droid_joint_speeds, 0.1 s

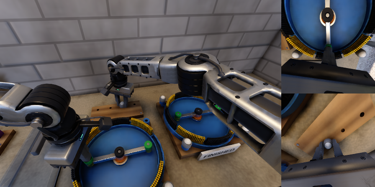R joints 88 -1 -106 45 -80 78 -106, 561 -15 38, 1 0 -100, 49 87 1, 28. L joints 104 38 -109 131 -88 73 -13, 306 105 90, 1 -4 -100, -97 24 -2, 0. Torso joints 412. Base. Camera 122 -17 447, 77 -16 -62, -20 -98 0

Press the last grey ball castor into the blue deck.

[0.00, -0.01, 0.00, -0.03, 0.00, 0.01, -0.02, 1.00, -0.03, 0.04, 0.00, -0.05, 0.04, -0.03, -0.09, 1.00, -0.003, 0.000, 0.000, 0.00]
